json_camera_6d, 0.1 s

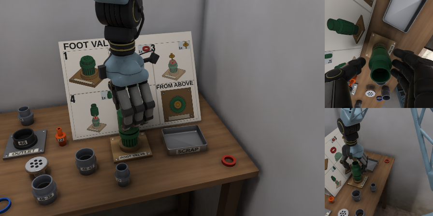R -96 11 745, -1 83 55, 55 47 -69, 68, tips 0 -46 176, 30 44 178, 0 45 178, -30 45 178. Camera 548, 0 -84 -55
{"arm": {"position": [-0.096, 0.011, 0.745], "rotation": [0.835, -0.296, 0.464, 0.550, 0.468, -0.692], "gripper": 0.068, "thumb": [0.000, -0.046, 0.176], "index": [0.030, 0.044, 0.178], "middle": [0.000, 0.045, 0.178], "ring": [-0.030, 0.045, 0.178]}}

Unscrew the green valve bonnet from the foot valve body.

{"arm": {"position": [-0.096, 0.011, 0.746], "rotation": [0.985, -0.089, 0.150, 0.174, 0.544, -0.821], "gripper": 0.068, "thumb": [0.000, -0.047, 0.176], "index": [0.030, 0.044, 0.178], "middle": [0.000, 0.045, 0.178], "ring": [-0.030, 0.045, 0.178]}}
